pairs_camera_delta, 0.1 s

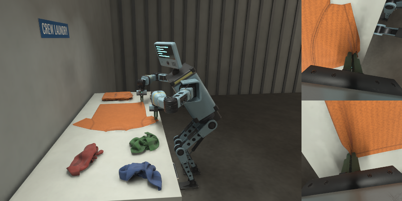R -96 8 2228, 2 96 29, -100 4 -5, 4. L 45 153 1748, 2 96 29, 100 -4 4, 4. Base. Camera 1489, -2 -96 -29

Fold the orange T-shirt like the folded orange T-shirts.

R: position x=+3 y=-2 z=+0 rotation rx=+0.0 ry=-0.1 rz=+0.2 grip=+2 | L: position x=+3 y=-1 z=+0 rotation rx=-0.1 ry=-0.1 rz=+0.3 grip=+2 | base forward=-34 left=+0 turn_left=+0.0
